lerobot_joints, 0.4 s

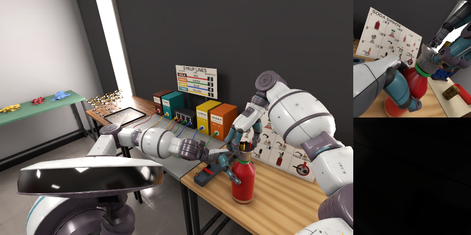R joints 135 22 -72 77 134 -114 -87, 685 -9 1124, 1 3 -100, -94 34 0, 66, tips 21 12 153, 30 99 155, 6 100 154. L joints 122 57 -88 127 49 -31 115, 688 -10 987, 0 -87 -49, -100 -1 0, 84, tips 21 -6 153, 30 -109 155, 5 -112 155. Torso joints 287. Base. Camera 117 -340 1577, 55 72 -43, 76 -65 -11
{"right_j1.pos": 134.9, "right_j2.pos": 21.7, "right_j3.pos": -72.3, "right_j4.pos": 76.7, "right_j5.pos": 134.2, "right_j6.pos": -114.2, "right_j7.pos": -87.1, "right_grip.pos": 56, "right_thumb_x.pos": 21.4, "right_thumb_y.pos": 12.5, "right_thumb_z.pos": 153.0, "right_index_x.pos": 30.1, "right_index_y.pos": 98.9, "right_index_z.pos": 154.6, "right_middle_x.pos": 5.8, "right_middle_y.pos": 99.5, "right_middle_z.pos": 154.2, "left_j1.pos": 122.5, "left_j2.pos": 57.3, "left_j3.pos": -88.2, "left_j4.pos": 127.2, "left_j5.pos": 48.5, "left_j6.pos": -31.3, "left_j7.pos": 115.1, "left_grip.pos": 70, "left_thumb_x.pos": 21.2, "left_thumb_y.pos": -5.9, "left_thumb_z.pos": 153.3, "left_index_x.pos": 29.7, "left_index_y.pos": -108.5, "left_index_z.pos": 154.6, "left_middle_x.pos": 5.5, "left_middle_y.pos": -111.6, "left_middle_z.pos": 154.5, "t1.pos": 287.0, "forward.pos": 0.0, "left.pos": 0.0, "turn_left.pos": 0.0}

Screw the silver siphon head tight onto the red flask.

{"right_j1.pos": 135.8, "right_j2.pos": 29.2, "right_j3.pos": -73.8, "right_j4.pos": 84.5, "right_j5.pos": 132.5, "right_j6.pos": -95.8, "right_j7.pos": -64.1, "right_grip.pos": 43, "right_thumb_x.pos": 23.4, "right_thumb_y.pos": 44.7, "right_thumb_z.pos": 149.0, "right_index_x.pos": 29.2, "right_index_y.pos": 78.9, "right_index_z.pos": 151.6, "right_middle_x.pos": 5.8, "right_middle_y.pos": 87.5, "right_middle_z.pos": 152.2, "left_j1.pos": 122.6, "left_j2.pos": 57.2, "left_j3.pos": -88.2, "left_j4.pos": 127.1, "left_j5.pos": 48.8, "left_j6.pos": -31.3, "left_j7.pos": 115.0, "left_grip.pos": 58, "left_thumb_x.pos": 23.1, "left_thumb_y.pos": -36.7, "left_thumb_z.pos": 151.1, "left_index_x.pos": 29.0, "left_index_y.pos": -88.7, "left_index_z.pos": 153.7, "left_middle_x.pos": 5.7, "left_middle_y.pos": -98.7, "left_middle_z.pos": 153.4, "t1.pos": 286.2, "forward.pos": 0.0, "left.pos": 0.0, "turn_left.pos": 0.0}
